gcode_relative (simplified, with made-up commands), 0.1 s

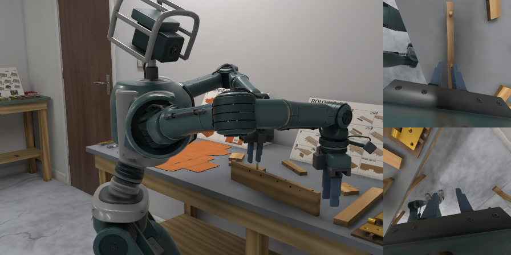R 470 -352 148, 0 -1 -100, -2 -100 1, 41. L 379 105 117, -3 15 -99, 97 24 0, 20. Base. Camera 58 -1318 542, 7 98 -21, 100 -7 -1

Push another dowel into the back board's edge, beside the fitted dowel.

T2 G91 G1 X0.0 Y-0.5 Z-2.3
